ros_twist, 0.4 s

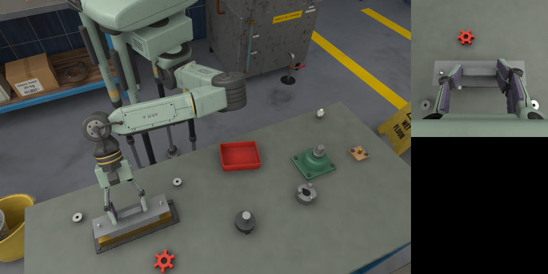R 558 -444 962, 54 -21 -82, -36 -93 0, 70. Base. Camera 958 -509 1670, -48 43 -77, 68 73 -2

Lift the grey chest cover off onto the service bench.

twist: {linear: {x: -0.007, y: 0.004, z: 0.097}, angular: {x: 0.00, y: 0.00, z: 0.00}}
gripper: {position: 0.058}
cmd_vel: {linear: {x: 0.000, y: 0.000}, angular: {z: 0.000}}
